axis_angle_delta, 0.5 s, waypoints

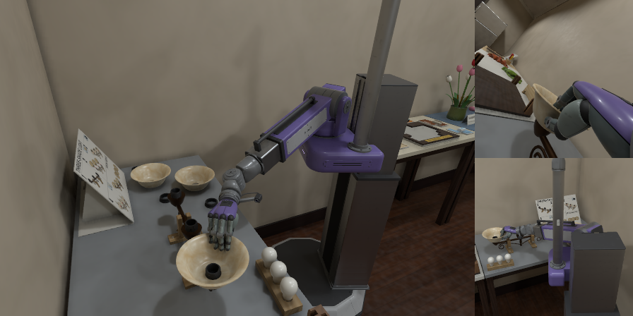R 459 575 159, 9 65 -76, 18 74 65, 0, tips 17 39 122, 21 55 121, 3 51 122, -13 52 120, -26 57 107. Base. Camera 447 1177 726, -2 -90 -44, -100 2 1

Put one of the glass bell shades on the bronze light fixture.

rotation: 0.81 -0.30 -0.51 0.6; gripper: 1.6; thumb: -0.2 -1.0 0.0; index: 0.0 1.0 0.2; middle: 0.0 1.1 0.0; ring: 0.0 0.9 0.0; little: -0.1 0.7 0.0
base: 0.0 0.0 0.0
